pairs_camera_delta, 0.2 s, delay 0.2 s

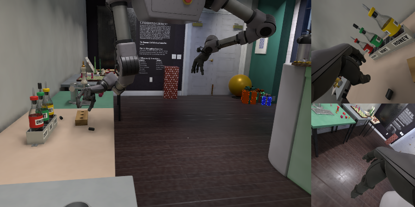R 284 -209 1518, -3 97 24, -35 -23 91, 96, tips 15 -12 123, 26 105 124, 5 106 125, -16 106 122, -40 102 103. L -361 19 1149, -13 94 -32, 68 32 66, 41, tips 15 -19 124, 23 -75 125, 5 -75 125, -11 -40 66, -27 -37 59. Base. Camera 1188, 3 -97 -24

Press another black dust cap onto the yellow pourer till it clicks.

R: position x=+0 y=+0 z=+0 | L: position x=+19 y=+30 z=+8 rotation rx=+21.0 ry=-18.3 rz=-2.3 grip=+1 thumb thumb_x=+0 thumb_y=-1 thumb_z=+0 index index_x=+0 index_y=+0 index_z=+0 ring ring_x=+0 ring_y=+0 ring_z=-1 little little_x=+0 little_y=+0 little_z=+0 | base forward=+0 left=+0 turn_left=+0.0
